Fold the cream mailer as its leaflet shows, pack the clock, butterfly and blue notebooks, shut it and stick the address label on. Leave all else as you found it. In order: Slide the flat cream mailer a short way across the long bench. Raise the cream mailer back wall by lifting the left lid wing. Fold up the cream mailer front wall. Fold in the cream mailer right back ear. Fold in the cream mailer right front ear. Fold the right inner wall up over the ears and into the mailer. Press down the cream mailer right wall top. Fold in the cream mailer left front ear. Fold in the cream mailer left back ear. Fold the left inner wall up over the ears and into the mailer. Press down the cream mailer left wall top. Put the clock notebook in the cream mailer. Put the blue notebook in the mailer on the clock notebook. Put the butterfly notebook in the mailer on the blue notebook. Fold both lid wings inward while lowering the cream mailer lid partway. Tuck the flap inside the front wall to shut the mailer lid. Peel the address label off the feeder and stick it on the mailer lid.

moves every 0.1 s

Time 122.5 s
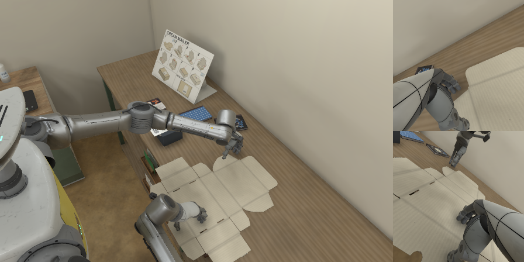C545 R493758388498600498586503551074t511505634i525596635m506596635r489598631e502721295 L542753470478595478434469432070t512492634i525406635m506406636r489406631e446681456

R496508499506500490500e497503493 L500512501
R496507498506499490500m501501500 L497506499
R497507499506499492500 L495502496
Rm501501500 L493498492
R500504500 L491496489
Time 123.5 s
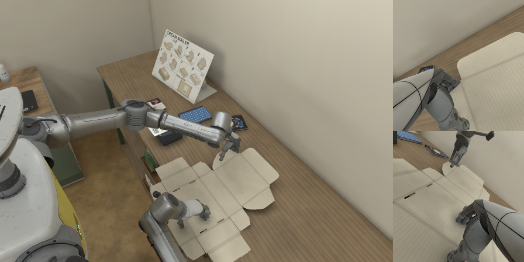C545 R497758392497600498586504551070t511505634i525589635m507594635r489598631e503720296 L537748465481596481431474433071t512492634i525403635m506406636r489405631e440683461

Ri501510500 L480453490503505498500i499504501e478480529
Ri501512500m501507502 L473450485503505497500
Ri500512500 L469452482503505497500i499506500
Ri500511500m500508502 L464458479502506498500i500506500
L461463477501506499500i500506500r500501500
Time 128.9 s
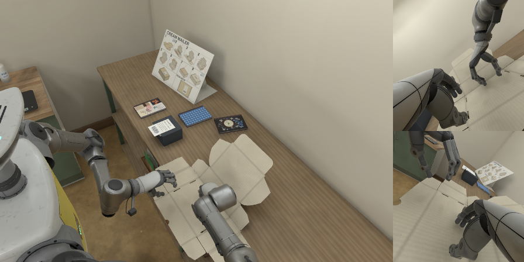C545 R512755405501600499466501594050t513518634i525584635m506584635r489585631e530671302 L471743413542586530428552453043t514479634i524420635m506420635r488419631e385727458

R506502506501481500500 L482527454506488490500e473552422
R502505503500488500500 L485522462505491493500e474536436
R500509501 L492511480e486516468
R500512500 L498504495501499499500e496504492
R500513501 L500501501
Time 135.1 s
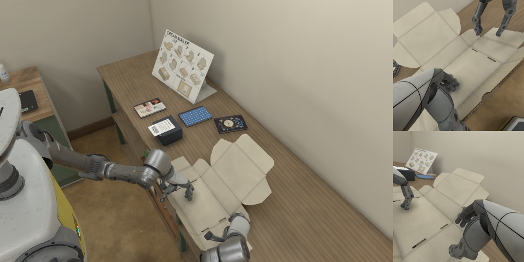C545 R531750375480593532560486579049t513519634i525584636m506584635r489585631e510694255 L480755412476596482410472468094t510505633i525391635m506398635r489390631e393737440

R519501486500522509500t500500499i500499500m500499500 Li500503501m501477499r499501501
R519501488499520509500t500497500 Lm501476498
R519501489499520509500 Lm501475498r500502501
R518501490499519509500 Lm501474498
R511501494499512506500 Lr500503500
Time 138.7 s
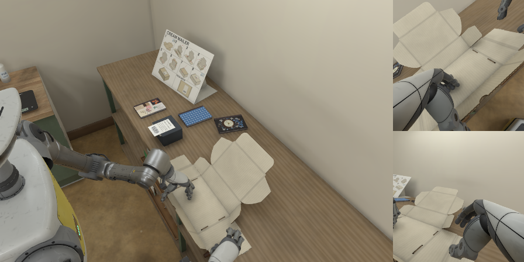C545 R522743362508574567572449548049t513518634i525583635m506583635r489584631e463724238 L480755413478596483410473467097t510505633i525393635m506391635r489393632e393737440

R457501474514495475500
R454514479513495480500 Lm504489500
R462519495511496487500
R480513518506498493500 Lm505490500
R505504534
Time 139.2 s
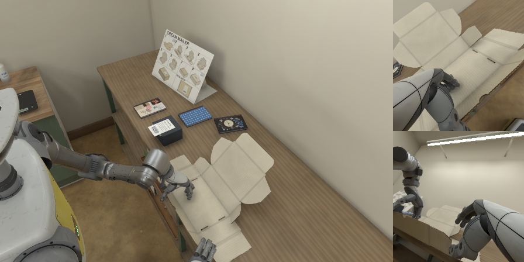C545 R504747358524555580548422539050t513518634i525583635m506583635r489584631e423736246 L480755413478596483410473467097t510505633i525393635m506390635r489393632e393737440

R527497538501499500500 Lm504492501
R531492540 Lm504492501
R518489546t500501500 Lm504492501
R502489544 Lm504492500
R492493534
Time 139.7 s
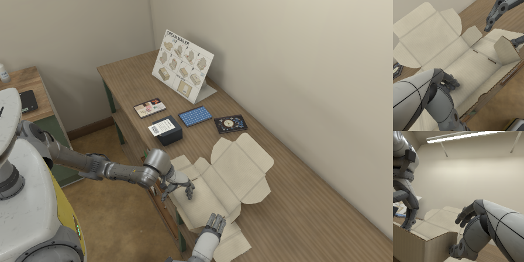C545 R513743380523554581548421539050t513517634i525583635m506583635r489584631e439743261 L481755413478596484410473466096t510505633i525393635m506393635r489393632e394737440

R494495514499502500500t500500499i500502500m500502500r500501500
R503494490498505499500t500500499
R512491470498508498500t500497500i500504500m500504500r500503500
R518489458497511498500t499497501r500503500 Lm504493501
R517491457496513498500t499497501i500503500m500503500r500503500
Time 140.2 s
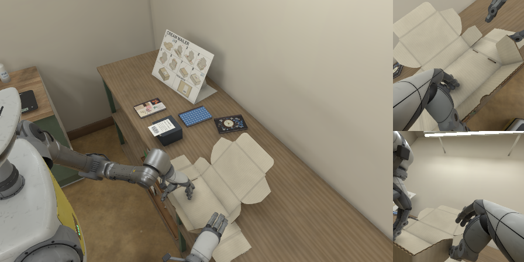C545 R516740373533557576550422537057t513514634i525587635m506587635r489587631e435742260 L480755413478596483410473467096t510505633i525393635m507392635r489393632e393737440

R512498464494514497500t500497500i500503500m500503500r500504500 Lm503493501
R506505472493514496500
R503510478492513495500t500497500i500503500m500503500r500504500e465503512 Lm503494501
R501512481492513495500r500502500e463503518
R500513482492514495500t499497500i500504500m500504500r500503500 Lm503494502
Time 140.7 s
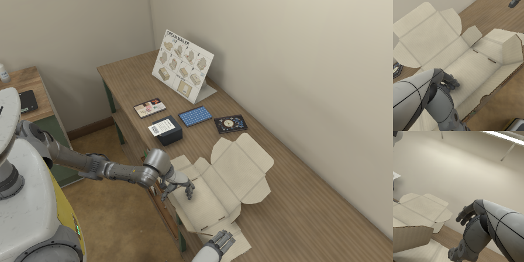C545 R521742358553562558553423534065t512510634i525591635m507591635r489592631e419743262 L480755413478596483410473467096t510505633i525393635m507392635r489393632e393737440

R500513482492514496500i500502500m500502500 Lm503494502
R500513482492513496500t499496500i500504500m500504500r500504500
R500510485493510497500 Lm503494501
R500505492t500498500i500502500m500502500
R500502498499502499500 Lm503495501
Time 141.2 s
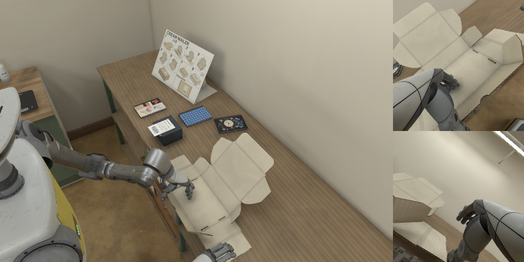C545 R521748349566564539555424533073t511506634i525596635m507596635r489596631e403743276 L480755413478596483409473467096t510505633i525393635m507392635r489393632e394736440

hold
hold
hold
Lm503495501
R501499499 Lm503496501
R501499498
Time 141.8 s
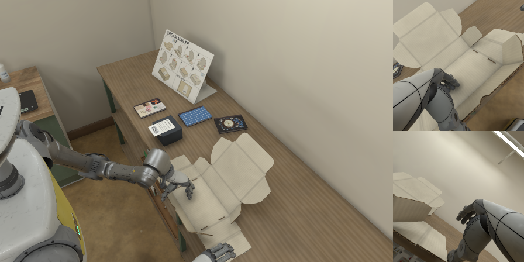C545 R521748350566564539555423533073t511506634i525596635m507596635r489596631e402743278 L480755413478596483409473467096t510505633i525393635m506392635r489393632e393736440

hold
hold
hold
R498514503t500497500i500503500m500503500r500503500
R498526507500501500500t500498500i500502500m500502500r500502500
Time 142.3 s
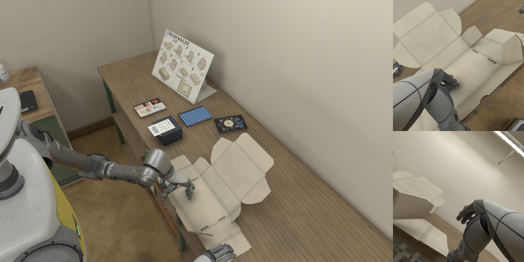C545 R521751350566564539555423533076t511505634i525597635m507597635r489598632e401743280 L481755413478596483410473467096t510505633i525393635m506392635r489393632e393736440

R505522511t499496500i500504500m500504500r500504500
R513508513t500498500i500502500m500502500r500502500 Lm504497502
R516493511t499495500i500505500m500505500r500505500 Lm503497502
R515481509501500501500t500498500i500502500m500502500r500502500e532508480
R514468509504500505500t499495500i500505500m500505500r500504500e550507459
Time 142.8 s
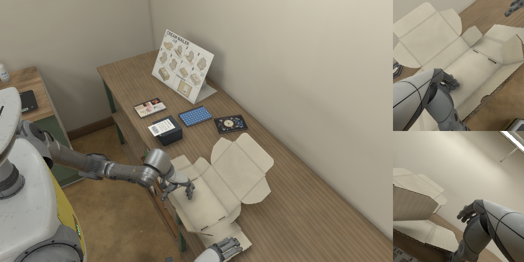C545 R528750356566564539556423532087t510498634i525602635m507602635r489603632e406745286 L481755414478596483409473467096t510505633i525393635m507393635r489393632e394737440

R514458510508500510500i500502500m500503500e563504452
R508457511512497512500t499495500i500505500m500505500r500505500e559500462
R502461513513494511500t500499500i500502500m500503500r500503500 Lm502499501
R500467515514492509500t500499500i500505500m500505500r500505500 Lm501499501
R501473517513492509500i500503500m500503500
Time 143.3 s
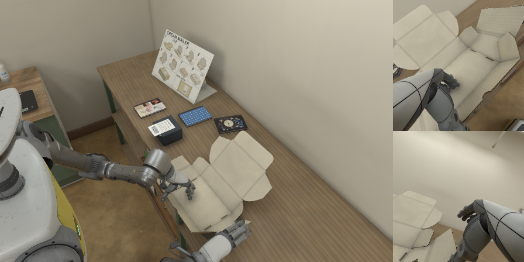C545 R530731363549565558568430521104t509489632i525610635m507609635r488609632e433745268 L481755413478596483409474467097t510505633i525393635m508391635r489393632e393737440

R505480518511494512500t500500501i500503500m500504500r500504500 Lm500500502
R509485520509496516500t500501500i500503499m500504500r500504499 Lt500498500i500502500m499502501r500501500
R511490521507497519500t500502501 L498508500497502506500t500497501i500501500m499502501
R511493521505499519500 L500508502496503509500t500492501i499503501m499503501r500505500
R511495521504500519500t500499500i500502499m500502499r500502499 L502508504495504510500t500488502i499505501m499504502r500504500
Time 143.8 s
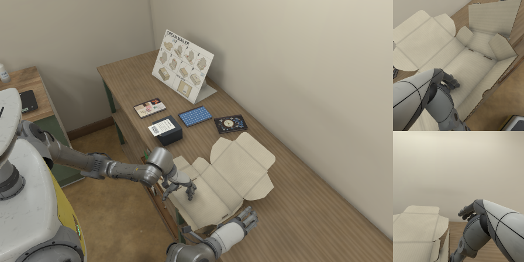C545 R534725374525567570586451516104t508488632i525613634m507613635r488614631e453744270 L482755413473595482410469470093t510503634i525396636m507392633r489396632e395736441

R512497521504501520500e534496520 L502508505495505511500t500486501i499506501m499504502
R513500521503502520500t500496498i500503498m500503498r500503499 L502508506495505511500t500488501e515490509
R513503521503503520500t500500499i500501500m500501500r500501500 L503509507495505511500t500489501e514488513
R513505521503504519500t500497497i500504498m500504498r500503498 L502509507495504510500t500491501e513488514
R512506521503504519500t500499498i500501499m500501499r500501499 L501509508495504510500t500491501e512488513
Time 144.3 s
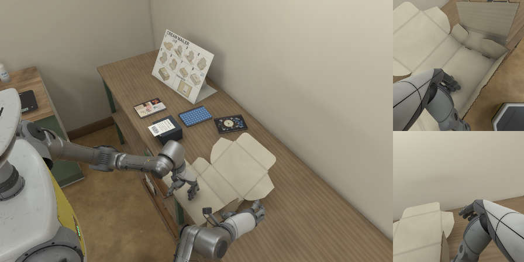C545 R541727385504567575598483510104t508484630i525617633m507617633r488617629e467742282 L484754415460589480412456480080t511498634i524404637m507401634r489401632e404730446

R512507519502504518500t500495496i500504497m500504497r500504497 L501510508496504510500t500492501i500497500e512487513
R511508516502504517500i500502498m500502498r500502499 L502510509496504509500t499493501e511487511
R510510513500502516500t499494496i500505497m500505497r500505497 L500510507497503507500t499494500e506493507
R509511510499501515500 Lt499495500
R509511508498501514500t499492497i500506497m500506497r500506496 L496510504t500490500i499499499m499497501r499497500
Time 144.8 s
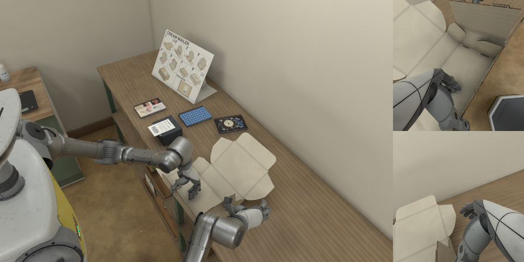C545 R545732391486563576599514506104t508482627i525622629m507623630r488623625e475740292 L486753417452585479415449487072t511494635i525407637m507405635r489405632e409725450

R509511507498501514500t499493497i500502499m500502499r500502499 Lt500490500i499500499r499500500
R509511507498501514500t499489496i500504497m500504497r500504497 Lt500490500i499501499m499498501r499501500
R508511508498500514500t499492496i500500499m500500499r501500500 Lt500490499i500502499m499499501r499501500
R507511508498500514500t498487495i500504497m500503497r500503497 Lt500491499r499502500
R507510507498501513500t498485493i500506496m500505496r500505496 Lt500494500i500499500
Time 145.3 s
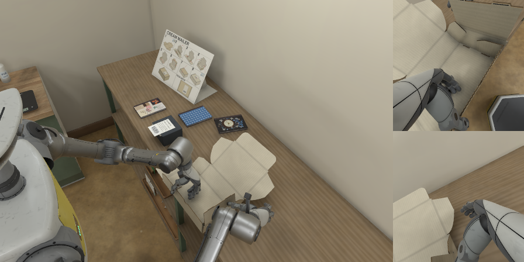C545 R550738395470559575592539505104t507472625i525627626m507627626r489627622e483736298 L486754417452585479415449486065t512490634i525410636m508408634r489408631e409725450

R504505505499501508500 Lt500497500i500497500m499496501
Rt499492494 Lt500499500
Rt499493495 Lt500499500i500496500m499495501
Lt500499500
R499500501 Li500495500
Lt500500501
Rt500496497
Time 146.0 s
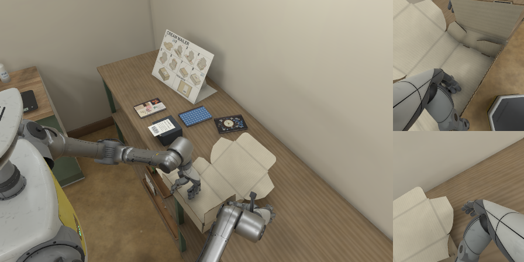C545 R551739395468558575590544505104t506466621i525631623m507631623r488632619e484735300 L486754417452585479415449487068t511493634i524410636m508408634r489409631e409725450

R498500502t500497498 Lt500499500m499494501
Rt500498499
Li500494500
R499500501t500499500 Lt500499500
Rt500499499
R502501507500496501500t500502501i500499500
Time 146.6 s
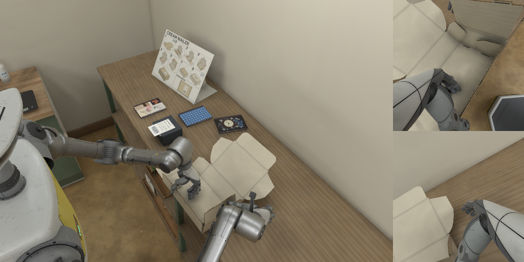C545 R550739395467558574590544505104t506466621i525631623m507631623r488632619e484735300 L486754417452585479415449487068t512493634i524410636m508408634r489409631e408725450

R506501517502489502500t500502501
R507499520504485502500t501507504i500497502m500497502r500497502
R502498514505486502500t500505503i500498501m500499500
R496497507505488502500t499508505i499496502m500498501r500495504
R493496504505490501500t499514507i499493503m500497501r500496504
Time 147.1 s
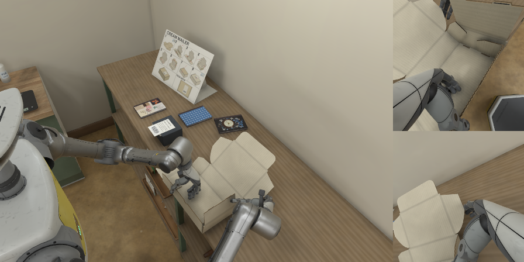C545 R551738402448551568584546530104t507474626i524628624m507629624r489627622e492729302 L486754417452585479415449487068t511493634i524410636m508408634r489409631e408725450

R491494501505493497500t499514506i500492503m500496501
R489492498505496492500t498512505
R488491494506499489500t498508503i500496502m500498501r500499500
R488490493506500488500t498508502i500495503m500496503r500498500
R488490492506501487500t499516501i500488507m500490507r500495503
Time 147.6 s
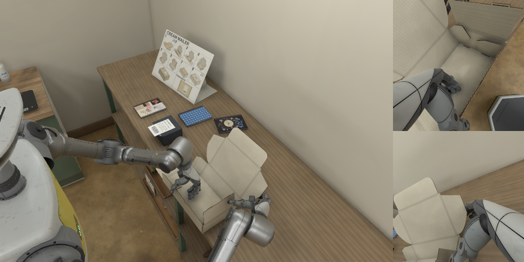C545 R546734399453553571588529538104t509490633i524618629m507623627r489624625e488733297 L486754417452585479415449487068t511493634i525410636m508408634r489409631e408725450

R487490492506501487500t499516500i500488506m500490506r500493505
R486490492506501487500t499512500m500492504r500492505
R484490491507501486500t498505500i500495502
R479490487508501485500t498505502i500493504m500494503r500493502
R473490482509501484500t498503502r500493501
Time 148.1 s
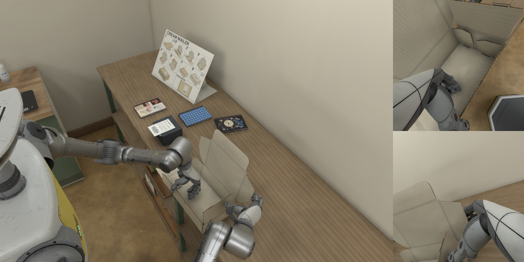C545 R538729393468554578593500538086t511507635i524606636m507611634r489613631e475739289 L486754417452585479415449487068t511493634i524410636m508408634r489409631e408725450

R473492485508503486500t497501501i501496502m500497502r500496501
R477495493506508490500t497491499i501503499m500502500r500501500
R484498503503513494500t497483497i501509497m500505500r500505499e457514517
R489500509501517496500t497482496i501510497m500505499r500505499e461511524
R492502512502519496500t499490499i501503500m500499501r500499501e463509525
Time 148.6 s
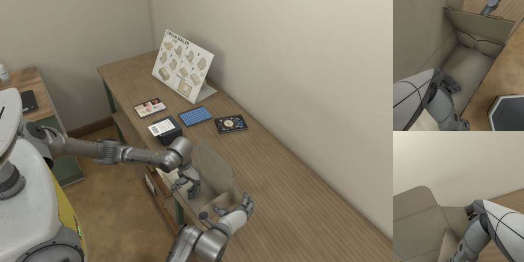C545 R531727392494552585597484517104t509492633i524614634m507614634r489615630e454747291 L486754418452585479415449487068t511493634i524410636m507408634r488409631e408725450

R493505514502519494500t499491498i501502500m500501500r500501500e461507527
R493507515503518492500e458505528
R494508515504517490500t499492497i501502499m500505498r500505498e456502529
R495509513503515492500t500496498m500503499r500503499e463500527
R499508511500512496500t500495496i501502498m500505497r500505497e478498523
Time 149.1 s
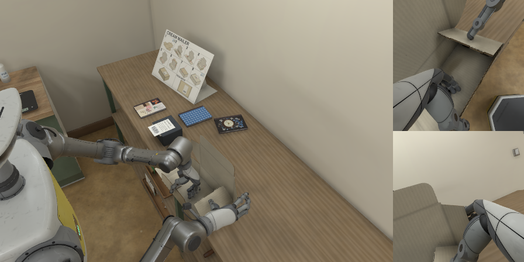C545 R531729396526546585595471487104t508482630i525618633m507617633r489618629e434749303 L486754418452585479415449486068t511493634i524410636m507408634r488409631e408725450

R503506508498509500500t500499499i501501499m500500499r500500499e493498518
R506504505496509502500t500498497i501505496m500503498r500503498e502499514
R506504503496509503500t500501499i501506495m500501499r500501499e507499511
R507503503496509504500t500498497i501508492m500505497r500505497e510499509
R507503502496509504500t500499498i500503495m500502498r500502499e513498508
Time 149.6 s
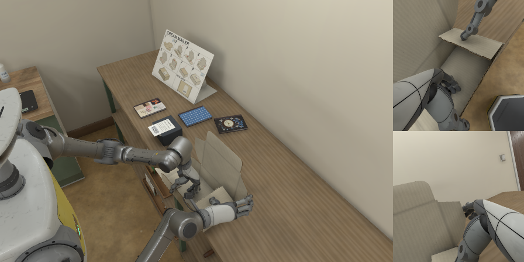C545 R534731397535553577593475475104t508481627i526624626m507621630r489622626e435748309 L486754418452585479415449486068t511493634i524410636m507408634r488409631e408725450

R507503502495509503500t499495498i499503498m500505497r500505497e515498507
R505503501495509504500t499492497m500505497r500504497e516498506
R503502500494509505500t499489497i499504499m500507496r500507495e518498507
R501502500492509505500t499492497i500500501m500502499r500502499e519497508
R497502500489509506500t499493497e519496511
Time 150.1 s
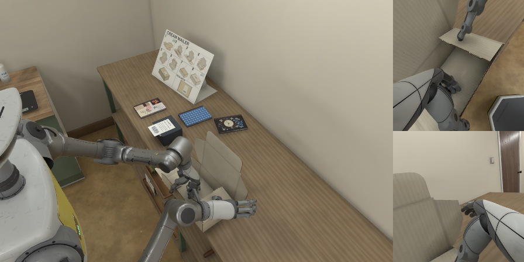C545 R536733397542564564590479463104t507477627i525627626m507628626r489628622e443747312 L486754418452585479415449486068t511493634i524410636m507408634r488409631e408725450

R494502498488509507500t500501500i500496503m500496503r500496503e520495513
R492502498487510508500t500501500i500498501m500498500e520494515
R492502498487509508500t500509503i500495502m500497501r500495503e521493516
R493501498487508508500t500515505i500491503m500495501e522492516
R493502498489507507500t499513504r500495503e521492513
